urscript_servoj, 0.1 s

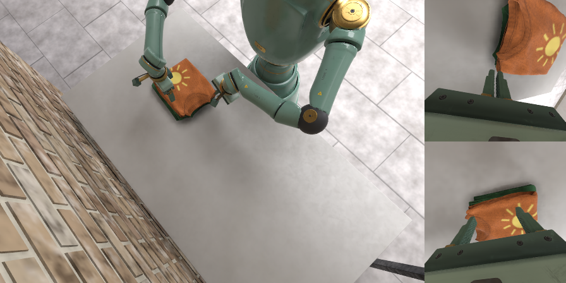R joints 76 21 -74 74 107 -113 -88, 553 -127 944, 1 0 -100, -10 -100 0, 86. L joints 79 30 -100 111 85 -66 100, 395 15 899, 7 -38 -92, -9 -92 38, 6. Torso joints 362. Base. Camera 728 443 1979, -15 -26 -95, -74 67 -6
servoj([1.3324, 0.3698, -1.2973, 1.2839, 1.8645, -1.9682, -1.5367]) # right
rq_move(55) # right
servoj([1.3796, 0.5199, -1.7366, 1.9451, 1.4890, -1.1551, 1.7388]) # left
rq_move(241) # left
set_torso([0.362])
set_base([0.000, 0.000, 0.0000])

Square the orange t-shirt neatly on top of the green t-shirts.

servoj([1.3605, 0.3984, -1.2944, 1.3133, 1.9110, -2.0027, -1.5173]) # right
rq_move(29) # right
servoj([1.2814, 0.6276, -1.6975, 1.9481, 1.4347, -0.9897, 1.5662]) # left
rq_move(255) # left
